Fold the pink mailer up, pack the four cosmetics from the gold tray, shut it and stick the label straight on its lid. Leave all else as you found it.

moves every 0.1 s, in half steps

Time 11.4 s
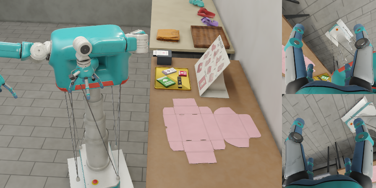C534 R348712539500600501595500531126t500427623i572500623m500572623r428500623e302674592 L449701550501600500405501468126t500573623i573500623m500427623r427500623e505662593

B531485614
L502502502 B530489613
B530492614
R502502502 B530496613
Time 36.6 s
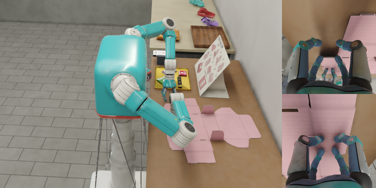C534 R555791586501600501426500567029t500476622i524500622m500518622r475500623e556733513 L552784653501595469567522571047t500530623i530500623m500470623r470500623e548697732

Rm500507501 L502516504506500500500
Rm500507501 L500504500
Rt500498501i503500503m500507502
Rm500506502 Lt500499500i498500500m500502500r502500500
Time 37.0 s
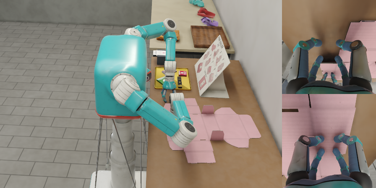C534 R555791586501600501426501567033t500476623i524500622m500522622r475500623e556733513 L552786654501596472567520571047t500530623i530500623m500470623r470500623e549698731

R502520494m500506502 L502496494488500499500t500495500i495500500m500505500r505500500
R502524494m500506502r499500501 L503486486470500498500
R502528494t500497501i504500503m500507502 L501480480462500498500t500498499i497500499m500503499r503500499
R502530494 L503480480462500498500t500490496i484500494m500516494r516500494
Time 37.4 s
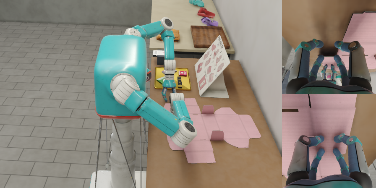C534 R555791586501600501426500567033t500476623i524500622m500523622r475500623e556733513 L552783651502589455568532566038t500526623i526500623m500474623r474500623e544698736

R502532494 L503490476468498500500t500498499i496500499m500504499r504500499
Ri505500503m500508502 L503502474480498501500t500490497i486500495m500513495r513500495e498512502
Rt500497502i505500504m500508503 L504510472490500499500t500504503i507500503m500493503r493500503e511520489
Rt500496502m500509503 L506516468t500504502e517524485
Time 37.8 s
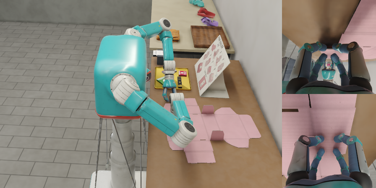C534 R555791586501600501426500567034t500476623i524500622m500523622r475500623e556734513 L553782646503581441568542561022t500519621i515500620m500484620r484500620e542700737

L504518468e517530481
Ri506500504m500509503 L502518470
L504504472
Rm500510503 L503484476
